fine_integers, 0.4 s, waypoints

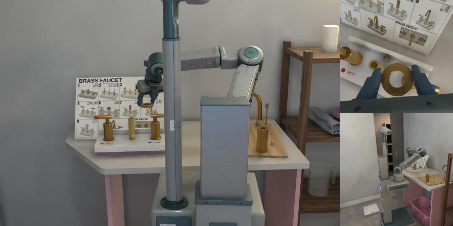R 437 304 218, 49 30 -82, 54 -84 1, 51. Base. Camera -1300 52 706, 95 8 -29, 8 -100 -2
43711,30398,21787,-27349,-8020,-8647,5131,0,0,0

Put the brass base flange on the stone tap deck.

43987,37202,18439,-27551,-7440,-8837,4132,-1,-2,2
